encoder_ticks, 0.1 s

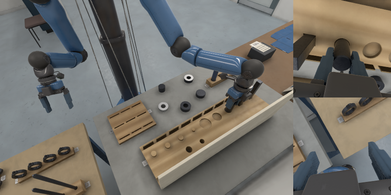R joints 11 -12 142 6 -100 -9, 416 -260 205, 50 0 -87, 0 -100 0, 94. L joints 38 33 69 0 -102 -18, 512 554 107, 0 0 -100, 34 -94 0, 32. Torso joints 781. Base. Camera 886 148 760, -62 0 -79, 15 98 -11
2179,1913,3662,2114,905,1947,94,2481,2424,2832,2048,890,1842,32,781,0,0,2048

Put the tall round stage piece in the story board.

2180,1912,3662,2115,906,1946,94,2482,2421,2826,2048,898,1842,0,782,0,0,2048
